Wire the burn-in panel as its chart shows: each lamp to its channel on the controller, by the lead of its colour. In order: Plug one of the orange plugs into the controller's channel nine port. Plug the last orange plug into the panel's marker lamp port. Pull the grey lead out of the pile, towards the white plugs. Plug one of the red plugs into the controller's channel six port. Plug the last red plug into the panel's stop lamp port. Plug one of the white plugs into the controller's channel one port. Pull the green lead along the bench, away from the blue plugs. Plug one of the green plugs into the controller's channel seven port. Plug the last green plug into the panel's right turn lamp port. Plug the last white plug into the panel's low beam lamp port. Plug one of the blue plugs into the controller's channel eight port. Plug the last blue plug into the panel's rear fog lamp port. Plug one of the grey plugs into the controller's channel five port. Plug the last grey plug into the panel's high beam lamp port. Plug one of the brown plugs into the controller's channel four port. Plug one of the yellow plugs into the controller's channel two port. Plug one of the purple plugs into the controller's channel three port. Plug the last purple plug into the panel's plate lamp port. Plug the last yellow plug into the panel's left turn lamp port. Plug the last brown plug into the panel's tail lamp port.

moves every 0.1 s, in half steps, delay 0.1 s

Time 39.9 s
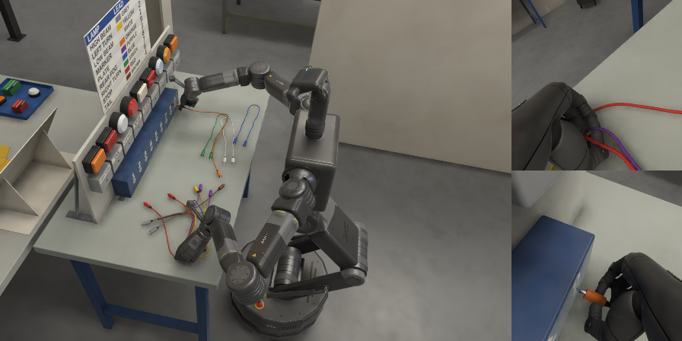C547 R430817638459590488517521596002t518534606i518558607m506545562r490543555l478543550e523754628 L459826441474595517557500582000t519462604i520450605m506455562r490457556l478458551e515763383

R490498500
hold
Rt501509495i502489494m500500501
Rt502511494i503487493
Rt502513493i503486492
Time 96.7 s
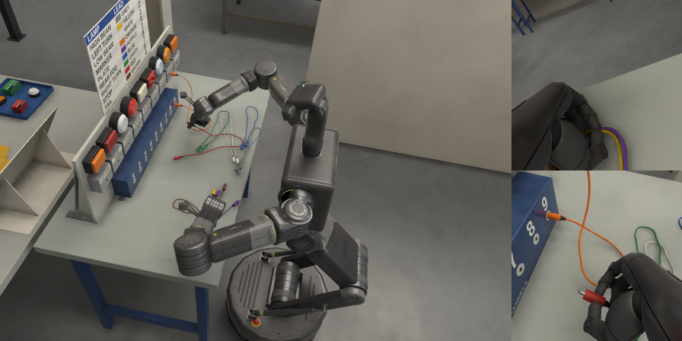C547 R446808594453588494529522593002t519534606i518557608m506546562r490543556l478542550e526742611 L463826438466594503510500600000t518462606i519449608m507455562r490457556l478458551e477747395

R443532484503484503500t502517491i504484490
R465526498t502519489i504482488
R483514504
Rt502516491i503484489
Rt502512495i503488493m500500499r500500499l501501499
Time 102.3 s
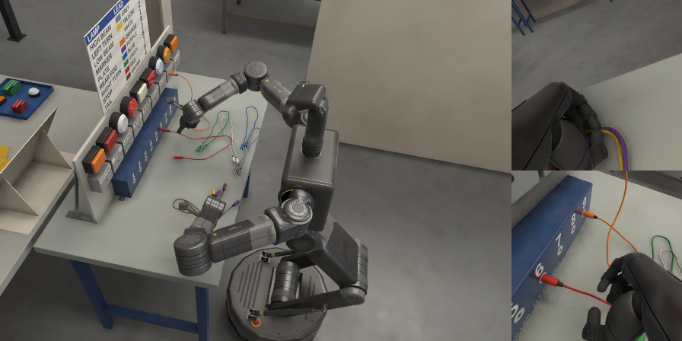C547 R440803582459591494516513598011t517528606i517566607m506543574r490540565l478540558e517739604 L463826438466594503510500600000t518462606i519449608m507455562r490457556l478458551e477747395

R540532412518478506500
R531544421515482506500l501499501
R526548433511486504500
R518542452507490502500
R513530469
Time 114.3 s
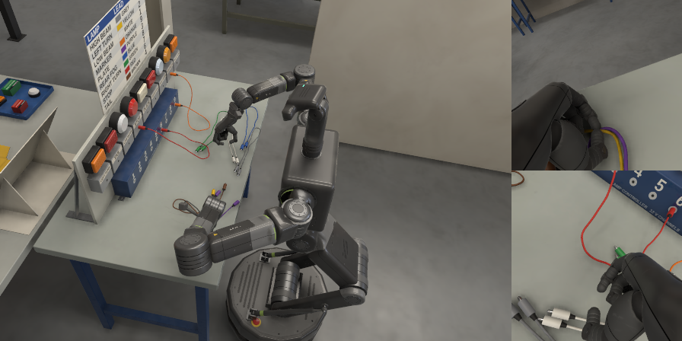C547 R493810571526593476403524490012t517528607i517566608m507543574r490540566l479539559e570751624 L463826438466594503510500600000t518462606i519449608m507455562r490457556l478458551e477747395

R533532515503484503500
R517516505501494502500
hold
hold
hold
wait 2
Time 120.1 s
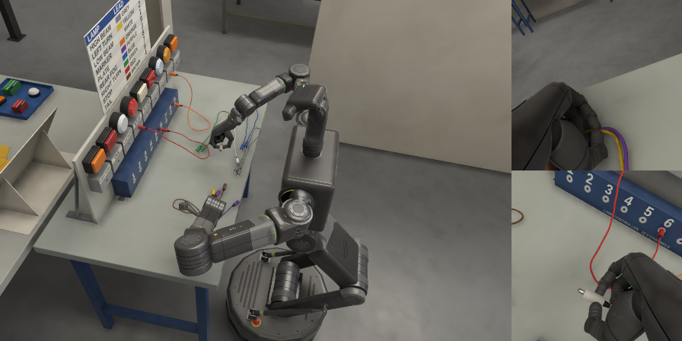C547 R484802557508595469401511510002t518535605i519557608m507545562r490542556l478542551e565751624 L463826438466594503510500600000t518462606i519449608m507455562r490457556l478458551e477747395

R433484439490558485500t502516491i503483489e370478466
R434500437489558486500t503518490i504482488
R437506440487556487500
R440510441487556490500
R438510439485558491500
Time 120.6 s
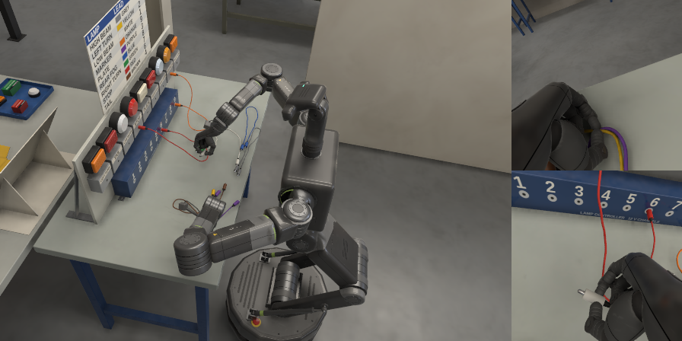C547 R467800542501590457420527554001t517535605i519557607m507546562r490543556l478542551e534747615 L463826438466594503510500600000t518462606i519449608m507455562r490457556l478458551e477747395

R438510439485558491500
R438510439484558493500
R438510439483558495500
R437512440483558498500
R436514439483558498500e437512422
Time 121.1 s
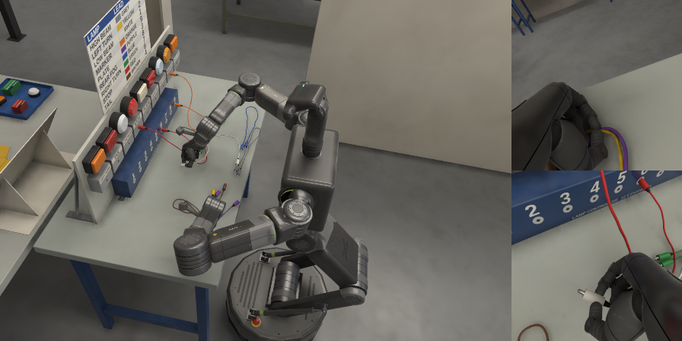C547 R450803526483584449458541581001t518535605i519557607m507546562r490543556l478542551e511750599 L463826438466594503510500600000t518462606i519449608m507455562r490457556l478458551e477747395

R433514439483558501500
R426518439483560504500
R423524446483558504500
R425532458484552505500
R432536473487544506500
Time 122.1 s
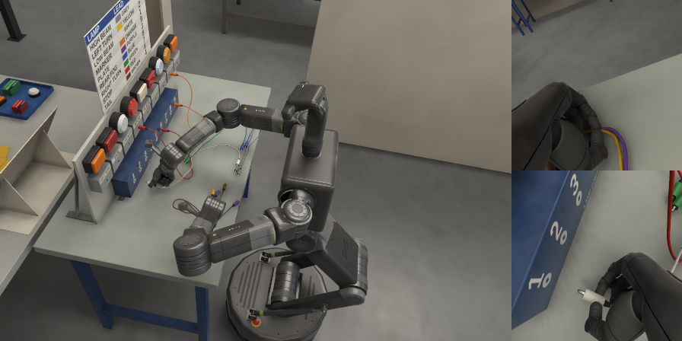C547 R419815509447573457514558580001t517535605i519557607m507546562r490543556l478542551e492760566 L463826438466594503510500600000t518462606i519449608m507455562r490457556l478458551e477747395

Rt502507497i502491495m500500499
hold
hold
Rt502507497m500500501
R503496503
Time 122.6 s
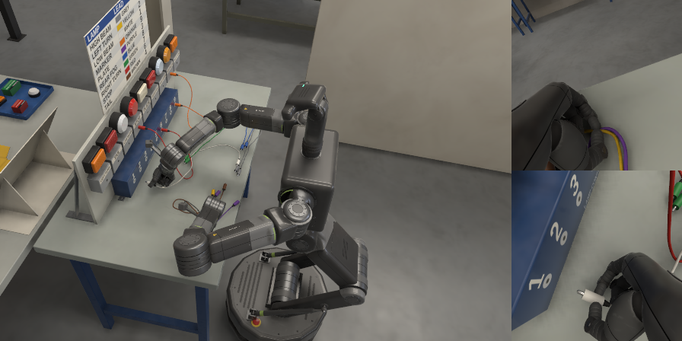C547 R419815509446573457514558580002t518534606i519557608m507546562r489543555l478543550e493760566 L463826438466594503510500600000t518462606i519449608m507455562r490457556l478458551e477747395

hold
hold
R503498500
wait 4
R481498505499494496500
R461498506500488490500
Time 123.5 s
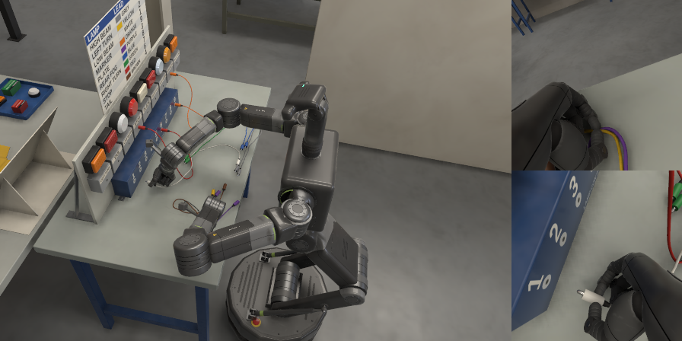C547 R419815510446573457514558580002t518534606i519557608m507546563r489543555l478543550e493760567 L463826438466594503510500600000t518462606i519449608m507455562r490457556l478458551e477747395

R452498508498490491500
R461498506499494496500
R472498507
R483496504
R490496503
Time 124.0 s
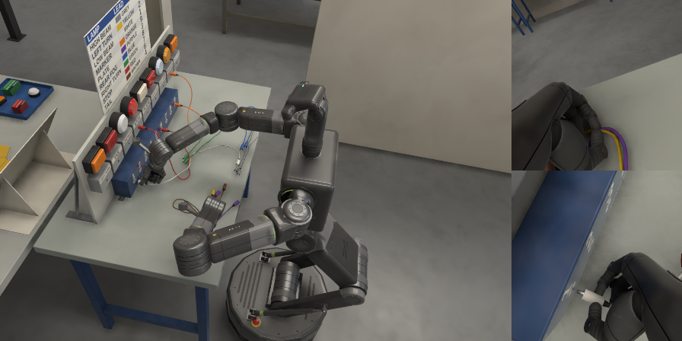C547 R409815511454575453512558581002t518534606i519557608m507546563r489543555l478543550e491760560 L463826438466594503510500600000t518462606i519449608m507455562r490457556l478458551e477747395

R491498502
R494498502
Rt503510496i502489494r500500501l501499501
Rt503512494i502487492
Rt503514493i501485490
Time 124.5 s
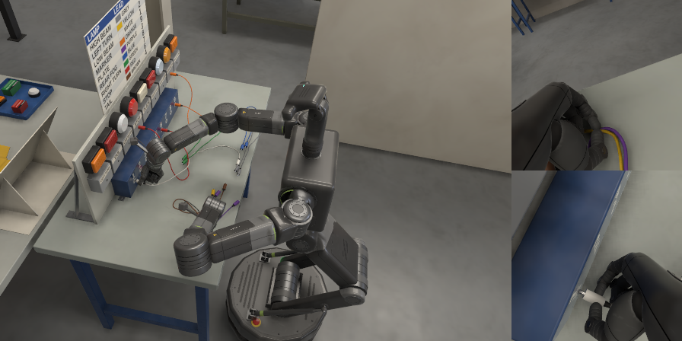C547 R408815511454575453512558581002t517534606i520557608m507546563r489543555l478542550e490760558 L463826438465594503510500600000t518462606i519449608m507455562r490457556l478458551e477747395

Rt504516492i501484489
R501496502t504518490i502482487
R510496500i503482488
R513496500
R510494500t503516491i503484489
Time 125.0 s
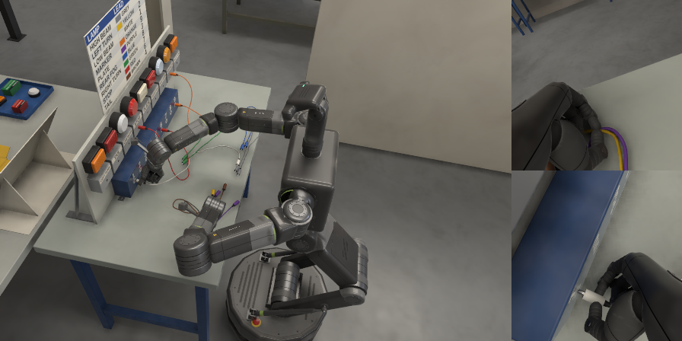C547 R408815511453575453512558581001t518535605i519557607m507546563r490543556l478542551e491760559 L463826438466594503510500600000t518462606i519449608m507455562r490457556l478458551e477747395

R503494500502502499500t503512495i502488493m500500499r500500499l500501499
R496496501t502507497i501492496r500501499
R493498501
R490498503
R493498503m500500501l500499500
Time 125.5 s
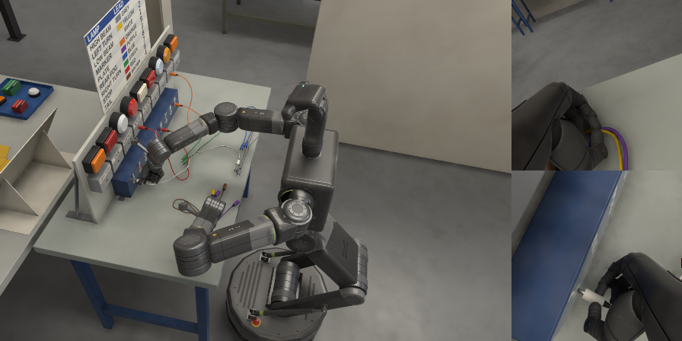C547 R408815511453576454513557581002t518534606i518557608m507546562r490544555l478543550e490759558 L463826438466594503510500600000t518462606i519449608m507455562r490457556l478458551e477747395

R495496504498500501500t502509496i502490494r500499500
Rt503511495i503488493
Rt503513494i503487492
Rt503514493i501484490
Rt504516492i500483488
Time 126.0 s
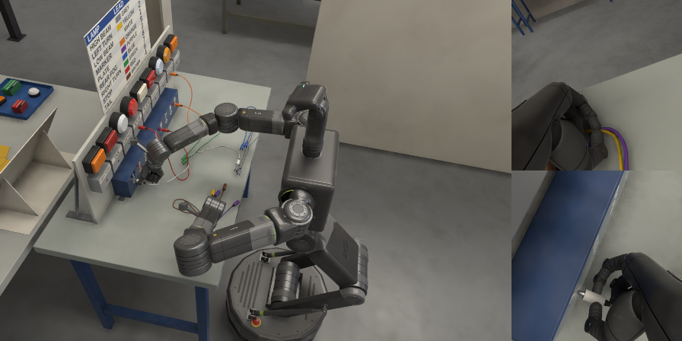C547 R408815511453575454513558581001t517535605i522557607m507546563r490543555l477542550e490759558 L463826438466594503510500600000t518462606i519449608m507455562r490457556l478458551e477747395

Rt505517491i503483488
hold
R503498503
R510498502
R513498500502502499500
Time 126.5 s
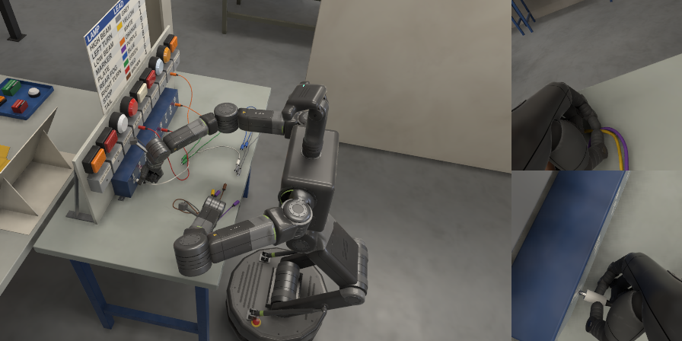C547 R408815511453575454512558581001t517535605i519556607m507546563r490543555l477542550e490759558 L463826438466594503510500600000t518462606i519449608m507455562r490457556l478458551e477747395

R509500498500508497500t504514494i502486491
R503500497499510496500t504509496i502490494m500500499r500501499l501501500
R496500501t504507497i501492495r500501500
R491498502t503507497i500491494l501500500
R488498502
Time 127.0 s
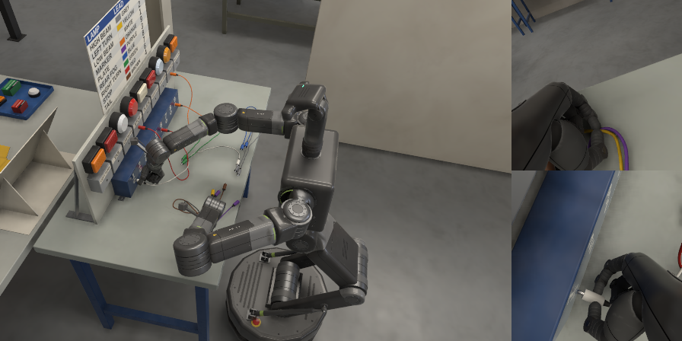C547 R408815511453576456518557580002t519534606i521557608m507546562r490544555l478542550e490759557 L463826438466594503510500600000t518462606i519449608m507455562r490457556l478458551e477747395

Rt502508496i500490494m500500501
R492496506t503511495i501488493
R494496505t503513494i502487492r500499500
Rt503515493i503485491
Rt504516492i504484490
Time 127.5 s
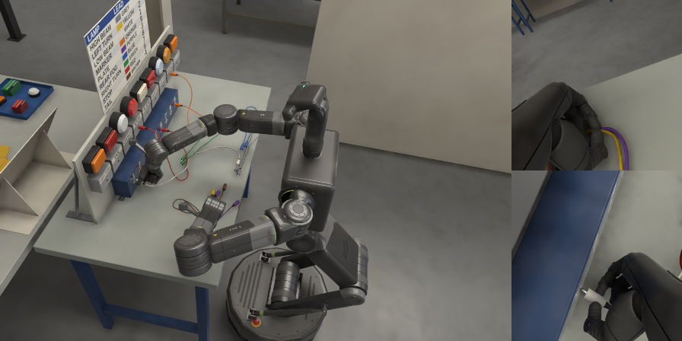C547 R407815511453576456518557580002t518534605i519557607m507546563r490544555l478542550e490759555 L463826438465594503510500600000t518462606i519449608m507455562r490457556l478458551e477747395

Rt504518490i504482488
hold
hold
R505498503
R517498502
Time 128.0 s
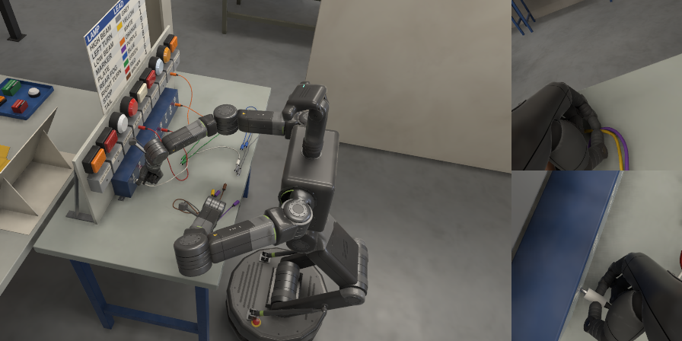C547 R407815511453576456518557580001t518535605i519557607m507546563r490543555l478542550e490759555 L463826438466594503510500600000t518462606i519449608m507455562r490457556l478458551e477747395

R517498502
Rt502514494i503486492r500501500
Rt501510496i502490494m500500499r500501499
Rt501507498i502492496
Rr499500500
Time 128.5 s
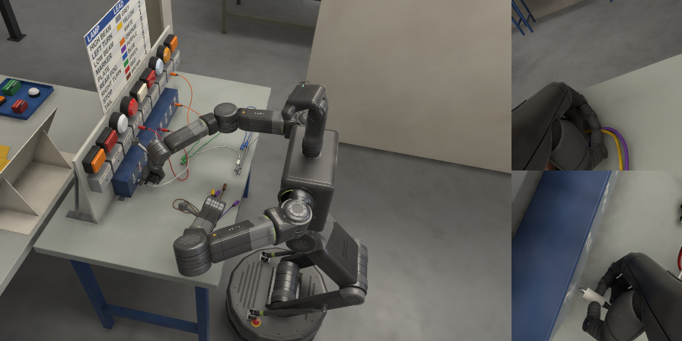C547 R409815511453576456518557580002t520534606i519557607m507546562r490544555l478542550e490759558 L463826438466594503510500600000t518462606i519449608m507455562r490457556l478458551e477747395

Rt501508497
hold
hold
hold
hold
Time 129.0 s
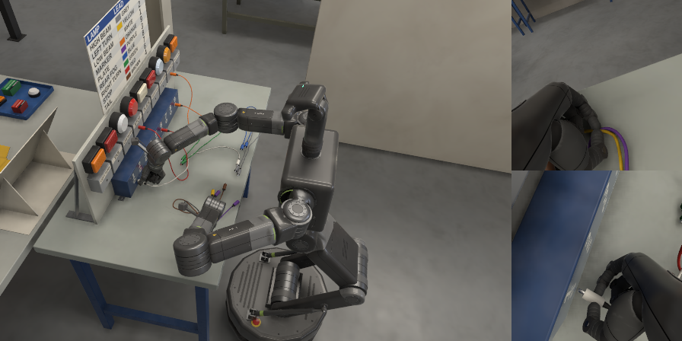C547 R409815511453576456518557580003t519534607i520557607m507546562r489543555l478542550e490759558 L463826438466594503510500600000t518462606i519449608m507455562r490457556l478458551e477747395

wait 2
R503498500501498502500
R503500500499492506500
R501500502500484510500
R501502504500478513500
R501502502502478512500
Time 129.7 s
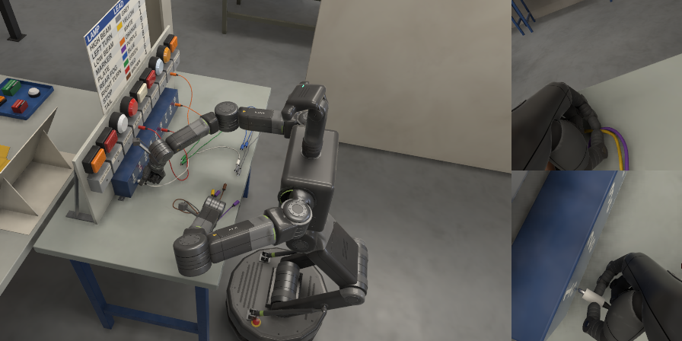C547 R409815511453574453509557581003t519534607i520557607m507546562r489543555l478542550e491760560 L463826438466594503510500600000t518462606i519449608m507455562r490457556l478458551e477747395

R497500503502486509500
R491498502
R490498503
R491498502
hold
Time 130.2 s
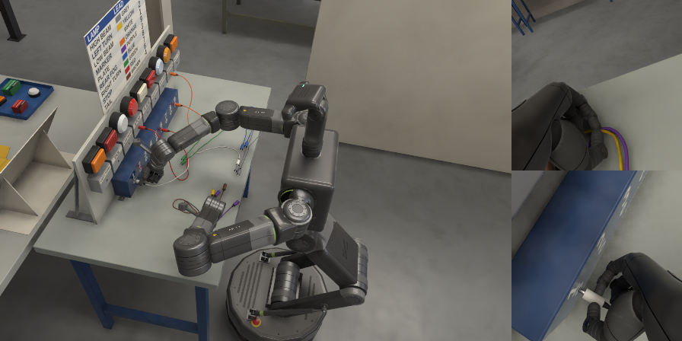C547 R408816511453572449499557582003t519534607i520557607m507546562r489543555l478542550e492760563 L463826438466594503510500600000t518462606i519449608m507455562r490457556l478458551e477747395

hold
R498494501t502511494i501490494m500500501
Rt501513493i501488493l500500501
Rt502515492i502486492
Rt502516491i502484490
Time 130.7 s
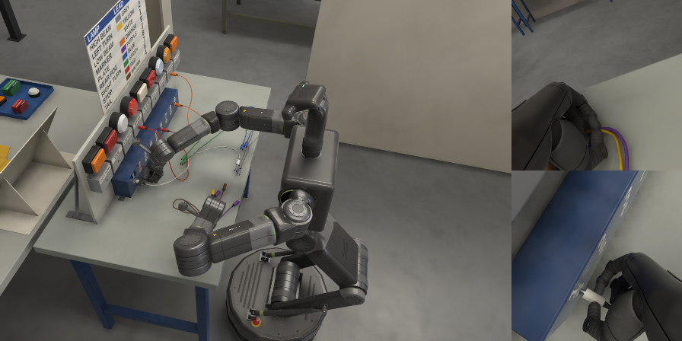C547 R407816511453573449499557582002t519534606i521557608m507546563r489544555l478542551e491760562 L463826438466594503510500600000t518462606i519449608m507455562r490457556l478458551e477747395

Rt502518490i502483489
Rt503519489i504483489
R498496501499502498500t503522487i505480486
R497494500499504498500t503522486i505479485
R494492502499506496500t503523486i505478485
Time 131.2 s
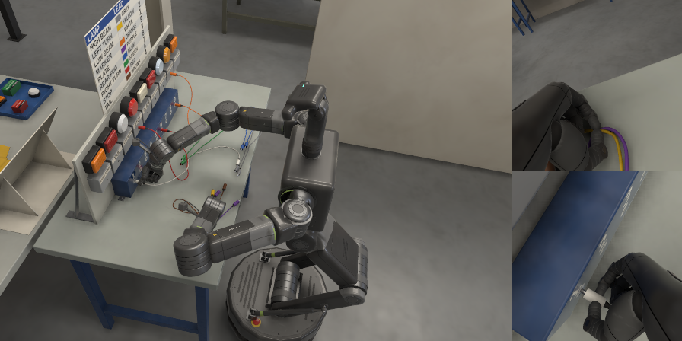C547 R407816511453573449500557582001t519535605i519557607m507546563r489544556l478542551e491760562 L463826438466594503510500600000t518462606i519449608m507455562r490457556l478458551e477747395

R491492502499506496500
R487492503500506497500
R485494504500506497500
R484494505499506498500
R483494504499504498500
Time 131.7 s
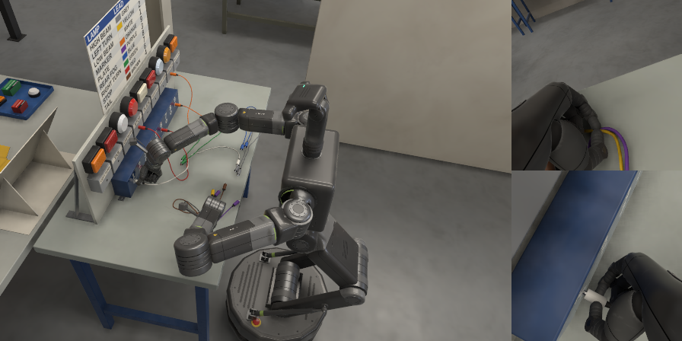C547 R406816511454574452507557582001t517536605i518557607m507546563r489544556l478542551e490760558 L463826438465594503510500600000t518462606i519449608m507455562r490457556l478458551e477747395

R483494504499504498500
R487494503t503522486i505477484
hold
hold
R491496502t504519489i504480487
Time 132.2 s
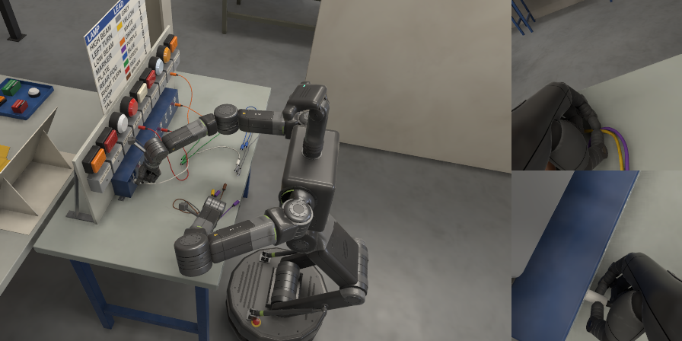C547 R405815512454574452510558581001t516536605i518558608m507546563r489544556l478542551e490760556 L463826438465594503510500600000t518462606i519449608m507455562r490457556l478458551e477747395

R494496502t502508496i502490495 Lt503481489i504516486m500500502r500500501l500500501
R496496501t500499500i500499500 Lt501496496i501500495m500502506r500501504l501502505
Rt500499500i500501500 Lt499510501i498484499m500501507r500502509l501503506
R497496500t500498500 Lt499515502i497481500m500501508r500502507l501502506
R503492500t500498500i500501499 L501498502t499516503i497482501m500500506r500501505
R514482499t500495501i499503499 Lt499515503i499493501l500500503
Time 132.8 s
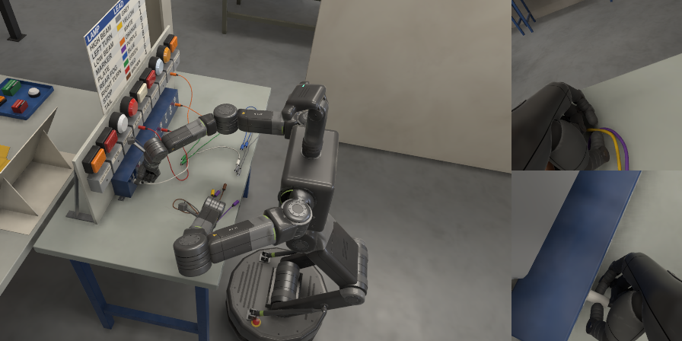C547 R404815512453574452509558581004t516534605i518560608m507546563r489544556l478542551e490759556 L462826438466594503510500600007t518468605i518436607m507456570r490459564l479461557e477747395

R527468496t501494501i499506499m500499505r500499502l500500503 Lt499511501i500497501
R551456493503496500500t501496501i499505499m500499506r500499505l501498505 Lt499505500i500499500
R571448492504494499500i499503499m500500506r500498504l501498506 L503498503t499495499i500503499m500500499r500500499l500499499
R586444505509488498500t501500500i500501500m499500506r501498506l501499503 L501484502t500487497i501510497m500500497r500500497l501500498
R592442521512482498500t501500500i500499500m499499505l500500502 L500462500500502500500t501481495i503516494l501500497
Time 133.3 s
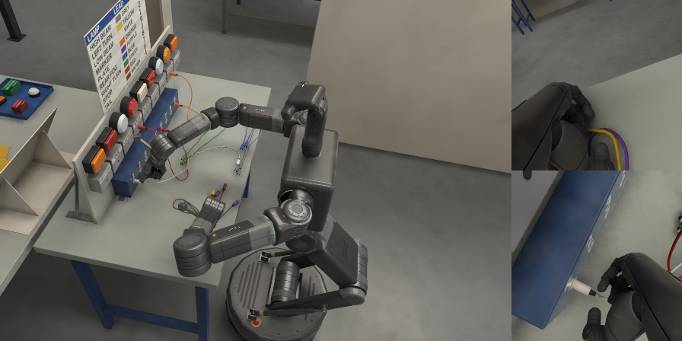C547 R413807510454575452507557582013t516528606i517567607m507545569r489542560l478540556e491755564 L462826438466594504510500600021t517479606i517429607m507456574r490460566l479461559e477747395

R586440546516476497500m500499504r500499505l500500502 L496434495500510500500t501485495m500500497r500500497l501500497
R575440568517474496500r500500502 L494414492498522501500t499509503i498491504m500500502r500500502l500500502
R565442581519474498500i500499500r500500502l501500501 L484400487498534501500r500500502
R560442588520472499500 L478394482500542500500i498489504l500500502
R557444590520472499500l501499501 L473392476500546500500m500500502r500500502l500500501
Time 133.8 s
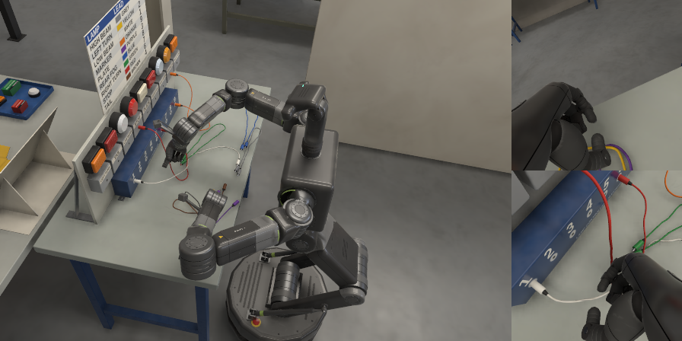C547 R434793522464582455491545589012t517528606i517566607m506544574r490540566l478540559e500746583 L460809436466594508524500597012t517472605i517433607m507456572r490460564l479461559e483737386

R554444593521472501500 L472392474500550500500
R554444593521472501500 L469392474500552500500
R555446591521472504500 L469392474498552501500
R555446591521472504500 L469392474498552501500e584510445
R554446590521472504500 L469394474498550501500e570512459
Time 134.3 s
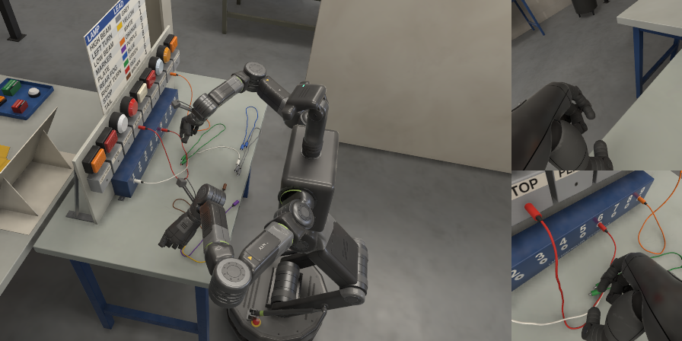C547 R448779545472589463468528590012t517528606i517566607m506544574r490540566l479539560e516738603 L453782430473594522562500578018t517476606i517430608m507456574r490460566l479461560e506732365

R553444591519474505500 L470400475500544500500e550510473
R553444591519474508500 L472410478500536500500
R554446590518476506500 L480430485500524500500
R553448588516478507500 L487450490498512501500
R549448584513480507500 L493472495
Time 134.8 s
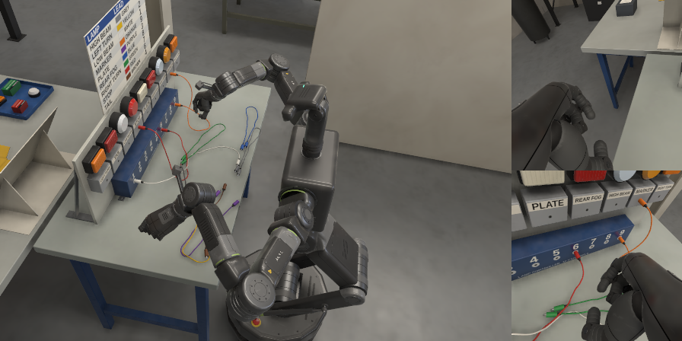C547 R462765569475593473446510584012t517528606i517566607m506544574r490540566l479539560e540736617 L446759425483594530585499552018t517476606i517430608m507456574r490460566l479461560e517733359

R544454575513482507500 L499490498500502500500
R535464559508488504500
R524474540504494502500 L499500498501500502500
R511486520503498500500
hold
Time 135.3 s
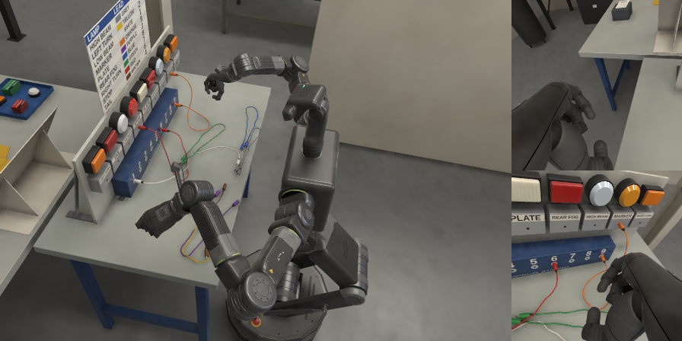C547 R473755586474594477436501577012t517528606i517566607m506544574r490540566l479539560e559739623 L445755424483594530586500550018t517476606i517430608m507456574r490460566l479461560e517733359

R498498501
hold
hold
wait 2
R499500498 L501500502
hold
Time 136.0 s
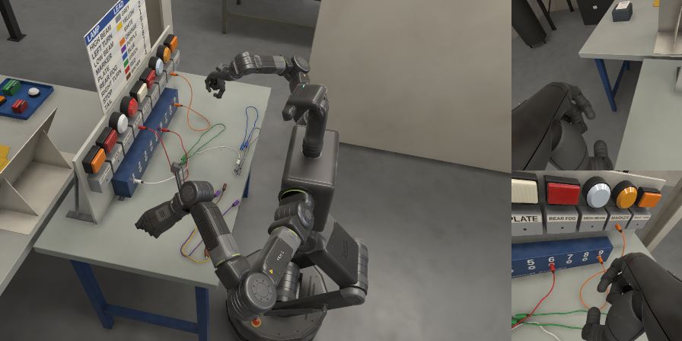C547 R473755587474594478436500577012t517528606i517566607m506544574r490540566l479539560e560739623 L445755424482594530586500550018t517476606i517430608m507456574r490460566l479461560e517733359

hold
R500500500
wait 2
B500498500
B500493500
L500498503 B500484500
B500475500
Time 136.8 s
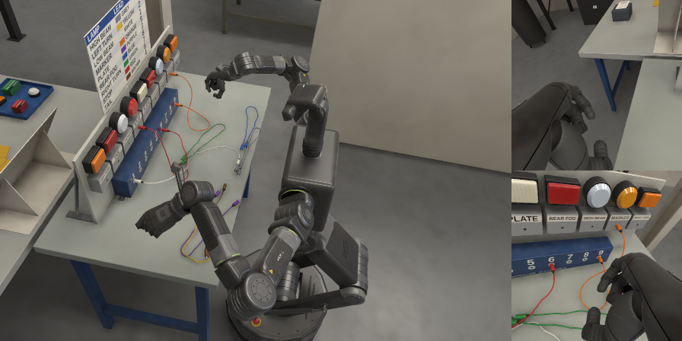C547 R473755587474594479436500577012t517528606i517566607m506544574r490540566l479539560e560739624 L445756425482594530586500550018t517476606i517430608m507456574r490460566l479461560e517733360

B501467500
B501460499
B501453499
B501447500
B501442500
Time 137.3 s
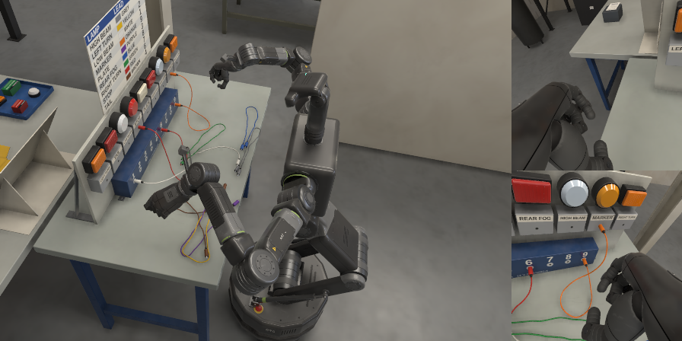C547 R476755606474594478436500577012t517528606i517566607m506544574r490540566l479539560e564740642 L448755444483594530587500550018t517476606i517430608m507456574r490460566l479461560e520733379

B501439499
B501436499
B501433500
B501433500
B501433499
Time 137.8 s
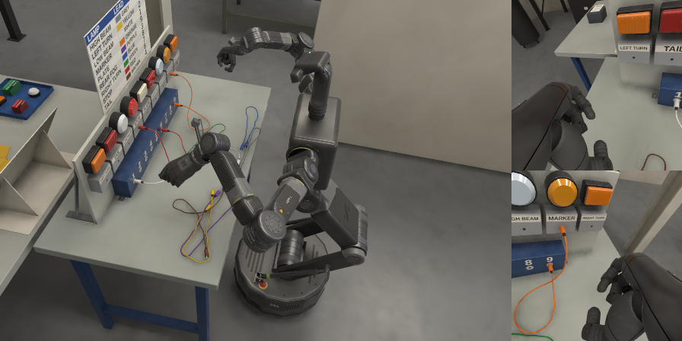C547 R482755639474594479436500577012t517528606i517566607m506544574r490540566l479539560e569739675 L454755477483594530587500550018t517476606i517430608m507456574r490460566l479461560e526733411

B501434499
B501437499
B501442500
B501447500
B500452500
